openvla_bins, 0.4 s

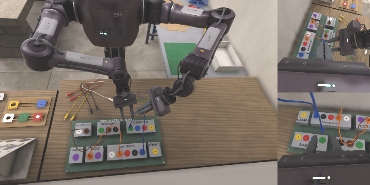R -55 130 736, 14 95 27, -95 21 -22, 36. L 8 79 611, -75 47 47, -25 -85 46, 2. Base. Camera 1722, 9 -49 -87

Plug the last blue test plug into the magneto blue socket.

137 150 124 125 129 128 83 128 128 128 128 128 128 0 128 128 128
